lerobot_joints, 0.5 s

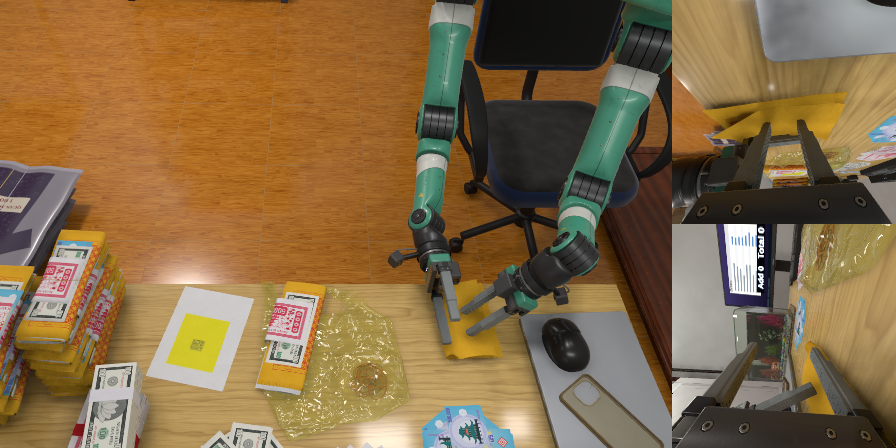R joints -26 32 46 -53 17 -38, 559 134 54, 78 63 -3, -3 -1 -100, 78. L joints 9 32 84 -150 95 128, 499 155 16, 36 -44 -82, 78 63 0, 37. Torso joints 137. Base. Camera 1151 256 998, -54 -35 -76, -56 82 2
{"right_j1.pos": -25.9, "right_j2.pos": 32.0, "right_j3.pos": 45.8, "right_j4.pos": -52.7, "right_j5.pos": 16.7, "right_j6.pos": -38.4, "right_grip.pos": 98, "left_j1.pos": 8.7, "left_j2.pos": 31.9, "left_j3.pos": 83.6, "left_j4.pos": -150.3, "left_j5.pos": 95.3, "left_j6.pos": 128.3, "left_grip.pos": 47, "t1.pos": 137.5, "forward.pos": 0.0, "left.pos": 0.0, "turn_left.pos": 0.0}

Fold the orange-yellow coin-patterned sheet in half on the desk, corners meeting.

{"right_j1.pos": -24.9, "right_j2.pos": 27.5, "right_j3.pos": 59.4, "right_j4.pos": -85.5, "right_j5.pos": 14.2, "right_j6.pos": -5.2, "right_grip.pos": 100, "left_j1.pos": 8.5, "left_j2.pos": 31.8, "left_j3.pos": 84.0, "left_j4.pos": -150.8, "left_j5.pos": 96.2, "left_j6.pos": 128.6, "left_grip.pos": 47, "t1.pos": 136.6, "forward.pos": 0.1, "left.pos": -0.1, "turn_left.pos": 0.0}
